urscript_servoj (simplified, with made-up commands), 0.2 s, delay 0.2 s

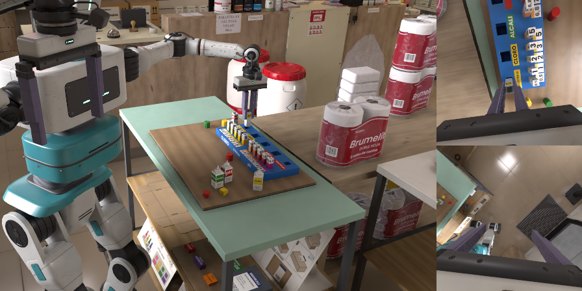R joints -19 142 43 74 -44 110 -158, 410 -332 458, 0 0 -100, 0 -100 0, 128. L joints 88 96 -90 77 -89 88 -56, 317 664 95, 0 0 -100, -61 -79 0, 19. Torso joints 339. Base. Camera 986 -836 788, -42 79 -45, 87 49 3
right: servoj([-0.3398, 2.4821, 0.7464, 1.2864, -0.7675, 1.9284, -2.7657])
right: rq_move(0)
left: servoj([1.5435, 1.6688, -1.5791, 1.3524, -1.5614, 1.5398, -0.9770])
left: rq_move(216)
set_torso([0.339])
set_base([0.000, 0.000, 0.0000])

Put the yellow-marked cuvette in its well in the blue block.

left: servoj([1.5348, 1.6696, -1.5882, 1.3549, -1.5570, 1.5221, -0.9750])
left: rq_move(231)
set_base([0.000, 0.000, -0.0001])
